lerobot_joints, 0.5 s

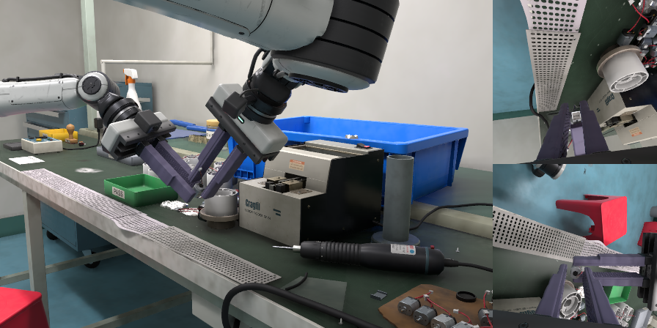R joints 73 22 -83 78 -73 62 -146, 484 54 104, -14 63 -77, -16 75 64, 27. L joints 34 49 -49 110 79 -49 -36, 478 78 87, 29 -71 -64, 95 31 9, 18. Torso joints 332. Camera 18 -603 292, 64 75 -19, 76 -65 0
{"right_j1.pos": 72.9, "right_j2.pos": 22.5, "right_j3.pos": -82.8, "right_j4.pos": 78.2, "right_j5.pos": -73.4, "right_j6.pos": 61.9, "right_j7.pos": -146.1, "right_grip.pos": 21, "left_j1.pos": 34.5, "left_j2.pos": 49.4, "left_j3.pos": -49.1, "left_j4.pos": 109.5, "left_j5.pos": 79.3, "left_j6.pos": -48.5, "left_j7.pos": -35.9, "left_grip.pos": 14, "t1.pos": 332.4}

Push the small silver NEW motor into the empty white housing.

{"right_j1.pos": 72.9, "right_j2.pos": 22.5, "right_j3.pos": -82.8, "right_j4.pos": 78.2, "right_j5.pos": -73.4, "right_j6.pos": 61.9, "right_j7.pos": -146.1, "right_grip.pos": 0, "left_j1.pos": 34.5, "left_j2.pos": 49.3, "left_j3.pos": -49.2, "left_j4.pos": 109.6, "left_j5.pos": 79.1, "left_j6.pos": -48.5, "left_j7.pos": -35.8, "left_grip.pos": 27, "t1.pos": 332.4}
